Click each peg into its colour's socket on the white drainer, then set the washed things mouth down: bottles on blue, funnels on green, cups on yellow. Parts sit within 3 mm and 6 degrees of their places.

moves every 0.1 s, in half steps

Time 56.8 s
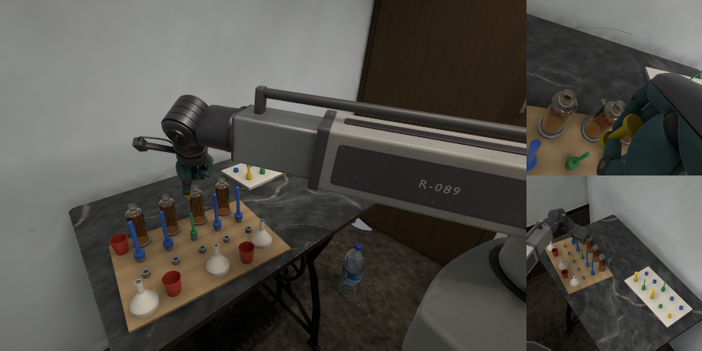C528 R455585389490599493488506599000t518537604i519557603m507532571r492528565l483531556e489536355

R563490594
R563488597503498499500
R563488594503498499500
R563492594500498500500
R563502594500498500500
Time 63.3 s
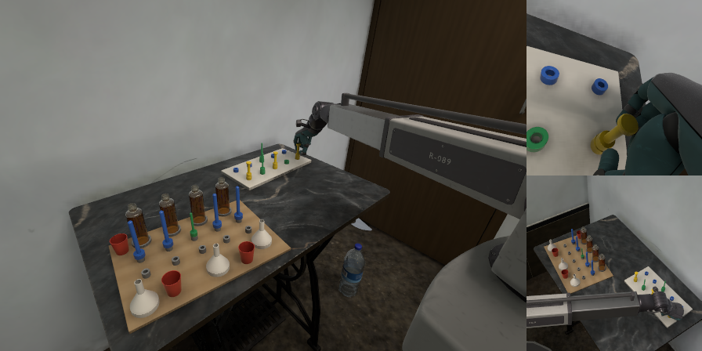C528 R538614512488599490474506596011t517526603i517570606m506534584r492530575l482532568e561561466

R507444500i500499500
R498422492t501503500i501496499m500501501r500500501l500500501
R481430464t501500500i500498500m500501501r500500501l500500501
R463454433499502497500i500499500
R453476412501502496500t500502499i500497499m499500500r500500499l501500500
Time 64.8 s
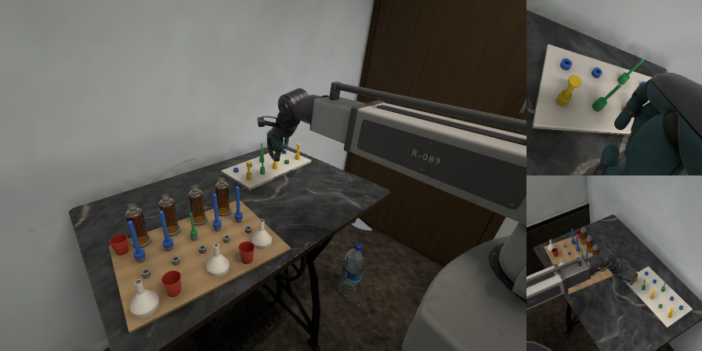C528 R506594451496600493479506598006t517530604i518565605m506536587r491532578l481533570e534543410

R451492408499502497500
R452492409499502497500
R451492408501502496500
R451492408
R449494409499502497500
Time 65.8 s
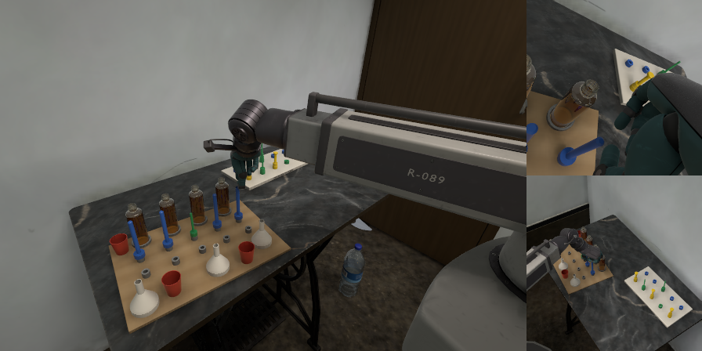C528 R482592407501600495482505598006t517530604i518565605m506536587r491532578l481533570e512541370

hold
hold
R501500503
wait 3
R502500504
hold
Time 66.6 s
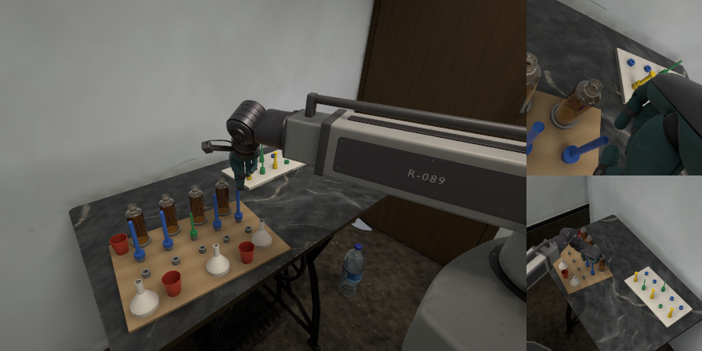C528 R482592406501600495483505598006t517530604i518565605m506536587r491532578l481533570e512541369

hold
hold
R501528503
R501556503
R501564503
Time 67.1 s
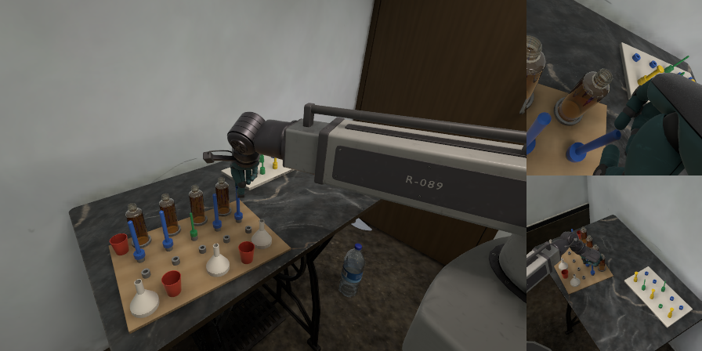C528 R482600407501600495483505598006t517530604i518565605m506536587r491532578l481533570e512546369

R502558501
R502550501
R499540502
R499530502
R499524502
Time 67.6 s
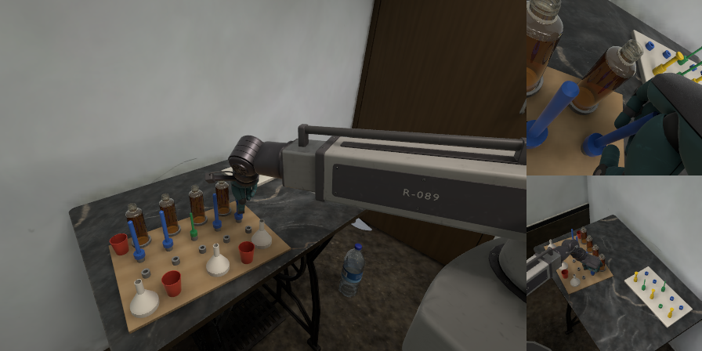C528 R482612406501600495483505598006t517530604i518565605m506536587r491532578l481533570e511556369

R499512502
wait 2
Rt500503500i500497499
Rt500505500i500495499
hold
Ri500496499
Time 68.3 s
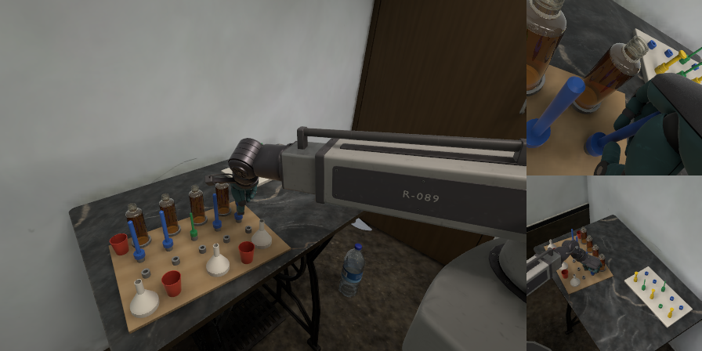C528 R482613406501600495483505598000t517534604i518561604m506536587r491532578l481533570e511558369

Rt500502500i500496499
Ri500496499
Rt500502500i500496499
Rt500500499i500499500l501500500
Rt501502498i501498499m500499497r500499497l501499498
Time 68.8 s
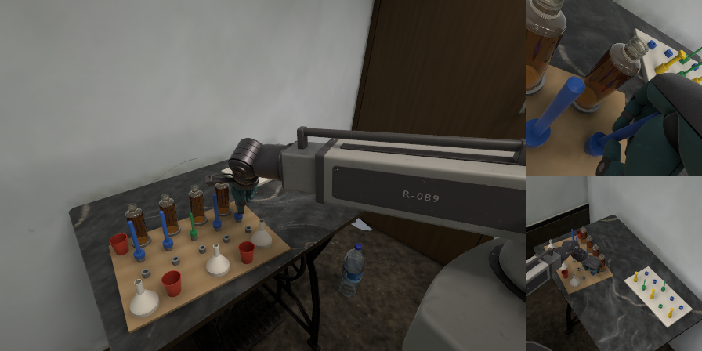C528 R482613406501600495483505598000t517536604i519558604m506536587r491532578l481532570e511558369

Rt501503498i501497498m500498496r500499496l502499496
Rt501504498i501495497m500498496r500499496
Rt500504498m500498496r500499496l502500496
Rt500504498m500498496r500499496l502500496
Rm500499496r500499496l501499496
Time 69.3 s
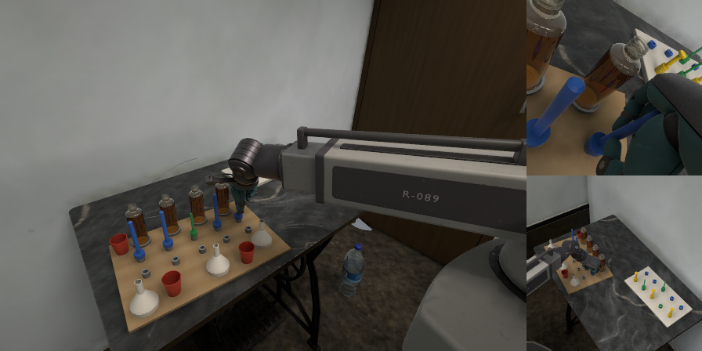C528 R482613406501600495483505598000t518537603i519557603m506533581r491530573l483531564e511558369

Rm500499496r500499496l501499496
R501488503m500499496r500499496l500499496
R501468503m500499496r500499496
R499444509m500499496r500499496l500500498
R498424521500498500500m500500496r500500496l501501498
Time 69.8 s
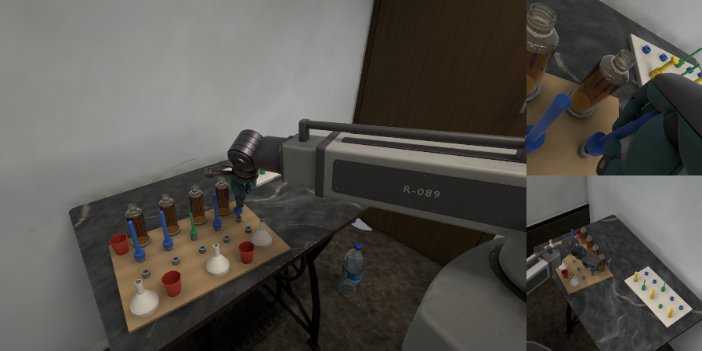C528 R481606407501600495483505598000t518537603i519557603m507532575r492528568l483530558e511552370

R496418538500494500500
R495422559500492500500m500500497r500500497
R492442581500490500500
R490472596500488500500m500501498r500500497
R488500602500486500500
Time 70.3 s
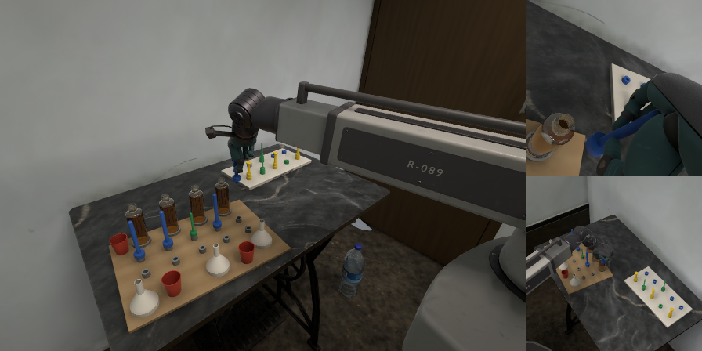C528 R480589424502600495475506597000t518537603i519557603m507532571r492528565l484531556e509539386

R489514605502486501500
R488520605502486501500
R490522603502486501500
R488522605502486501500
R490522606502486501500
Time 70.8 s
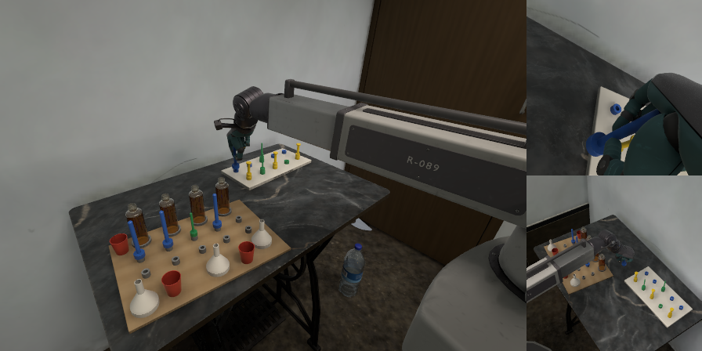C528 R476594452503600495462505592000t518537603i519557603m507533570r492529565l484531556e507542412

R490524606500488500500
R490524603500488500500
R489524593502488501500
R492528578501490503500
R496536557501492503500
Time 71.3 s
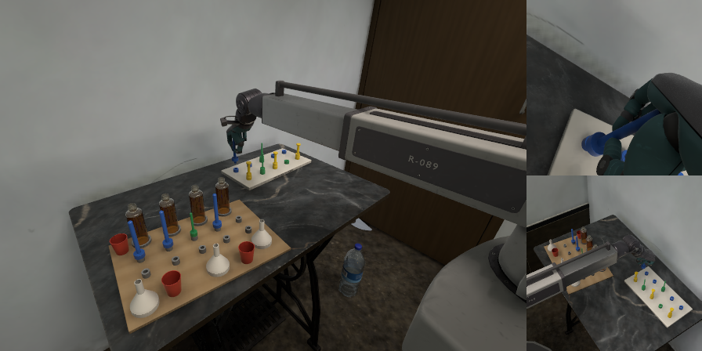C528 R474600478503600495452506588000t518537603i519557603m507533570r492529565l484531556e504548438

R498540532
R501532513
R501514503
hold
R502500501
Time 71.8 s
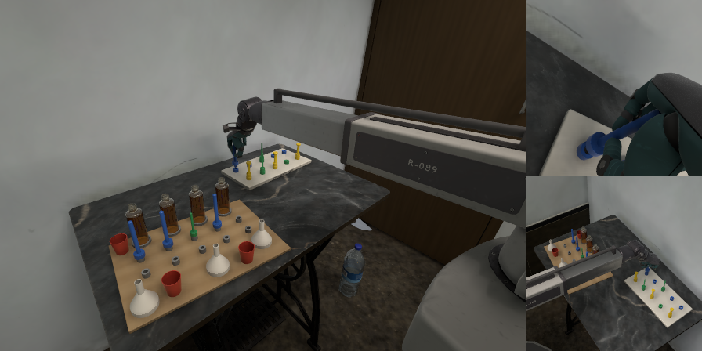C528 R473606482502600496450505587000t518537603i519557603m507533570r492529565l484531556e504553441

hold
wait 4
R504498498499498502500
R505498496499498504500
R504502498
R502506501
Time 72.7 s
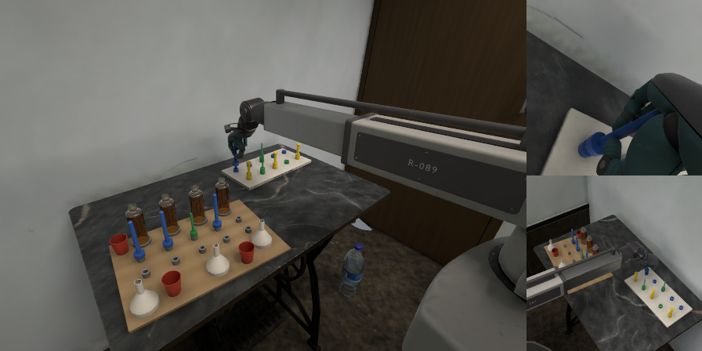C528 R474607481500600496450504586000t518537603i519557603m507533570r492529565l484531556e506553441

R499508502
R502510501
R502512501498500499500
R502512501497500498500
hold
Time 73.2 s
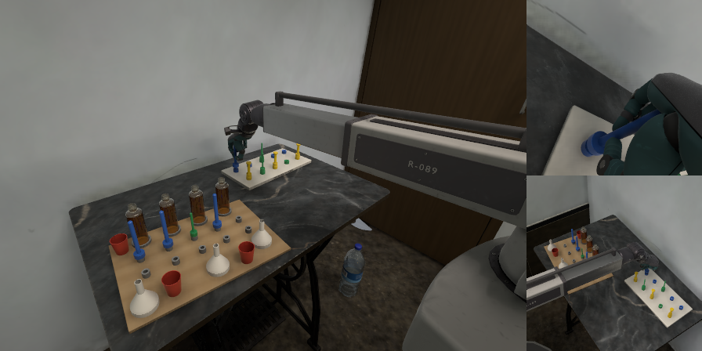C528 R474609481501600494450506586000t518538603i519557603m507533570r492529565l484531556e505555442

hold
R502512501i501494497l500500501
R502518501t500504499i501493497
R500520500
R500520500
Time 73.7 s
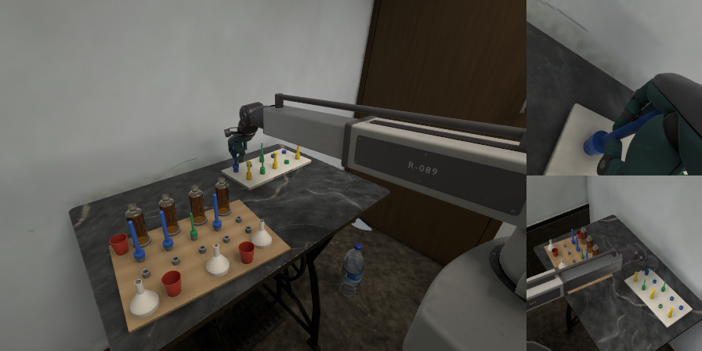C528 R474611481501600494450505586000t518538603i519557602m507533570r492529564l483531556e505557442

R502524501498500499500
R501528503
R501526503
R501520503i501497500
R502506501t500502499i500499500r500500499l500500501
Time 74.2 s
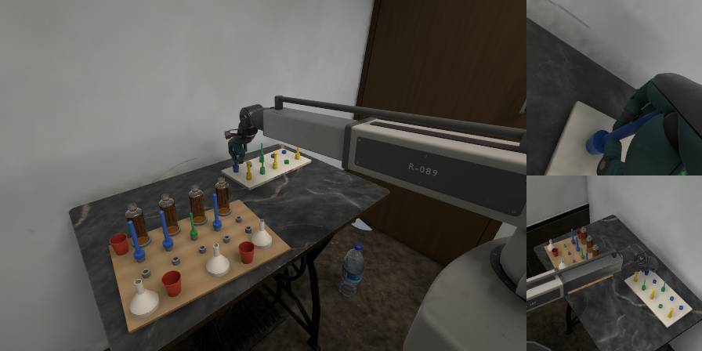C528 R474612481501600494450506586000t517537604i520556601m507533570r492529564l483531556e505558442

R500496500t500500499i500501500r500500501l500499500
R500492500t500499500r499500500l501500500
R502490501t500498500r500500499l501500500
R502490501i499500500r500500499l500501500
R502490501t500497500i499502500
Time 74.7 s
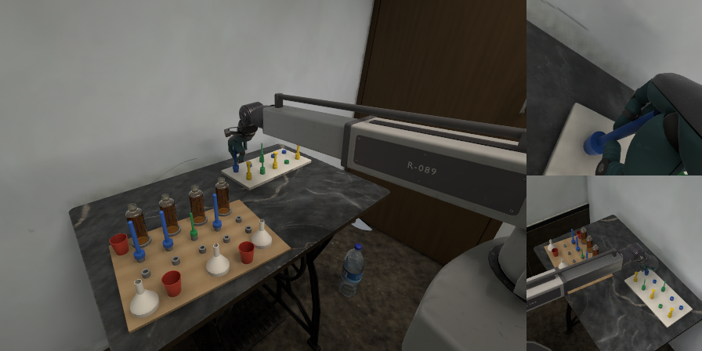C528 R474610481502600494450506586000t517535604i519558602m507533570r492528565l483531556e505556442

R502494501t500494500i499507502m500500504r500500503l500499504
Ri499507503m500501506r500499505l500500505
Rt500498500m500502511r499502509l500500507
Rm500501505
R502498501m500500507r500501504l500501508
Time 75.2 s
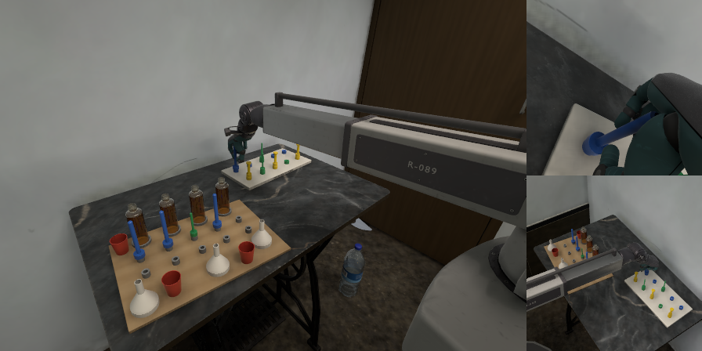C528 R474610481502600494450506586005t517530604i518565605m507534579r491530574l483531563e505556442

R503488502m500501506r500502505l500501507
R505472503m500502507r500501503l500501502
R503442502m500501503r500501502l500501502
R502414497m499501502l500501502
R500408478500502500500l500501503
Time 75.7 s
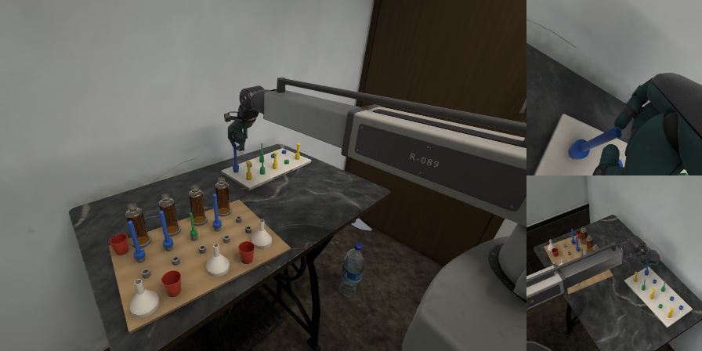C528 R474595481502600494450506586005t517530604i518565605m506535586r492531578l482532569e506546442

R498420456500504500500m500501501
R495456425500506500500
R494488400500506500500l500500501
R493502390500506500500
R493504387500506500500
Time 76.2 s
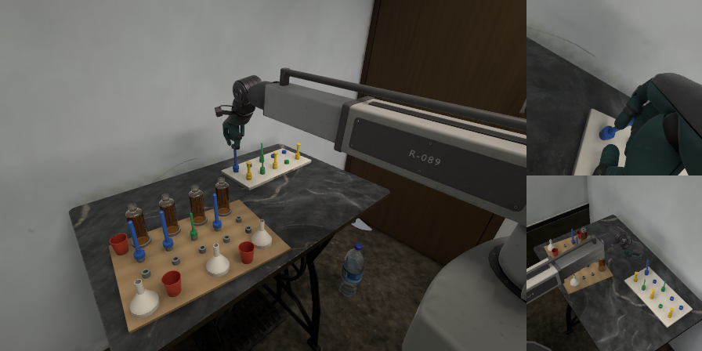C528 R472588457501600495455505589006t517530604i518565605m507536587r492531578l482532570e505537421

R494504389498506499500
R493504390498506499500
R493504390500506500500
R493506390501506498500
R493506390499508497500
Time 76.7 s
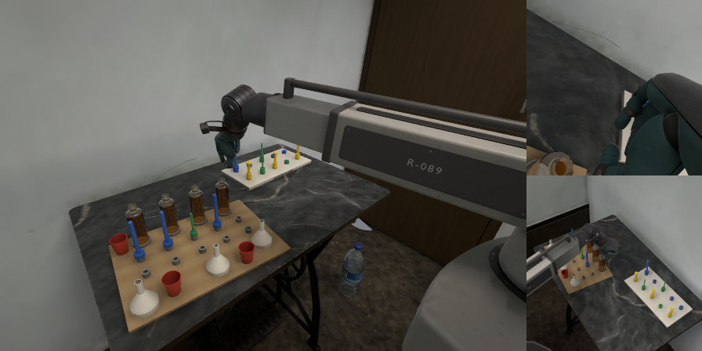C528 R470589426502600496460505592006t517530604i518565605m507536587r492531578l482532570e504538392

R492504392498506499500
R494504396498506499500
R495506401498506499500
R494512417498504499500
R495518442500504500500
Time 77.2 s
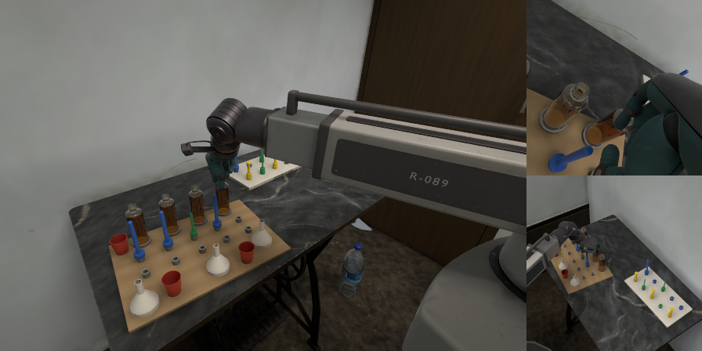C528 R468591400502600496465505594006t517530604i518565605m507536587r492531578l482532570e503540367

R498514470
R500504493497500501500
hold
R501500503
hold
hold
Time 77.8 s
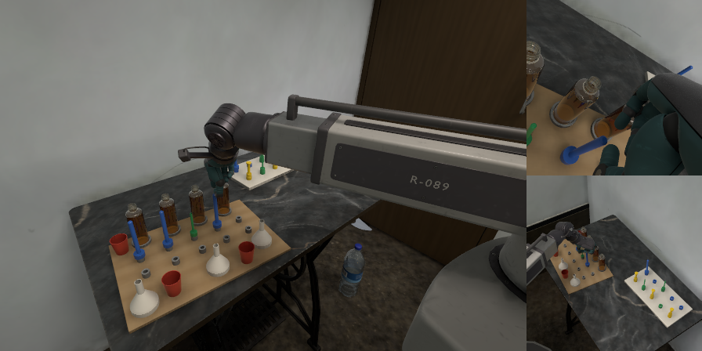C528 R468592397502600495466505594006t517530604i518565605m507536587r492531578l482532570e503541364

R500528500
R501554498
R500562500
R500558500
R499550502
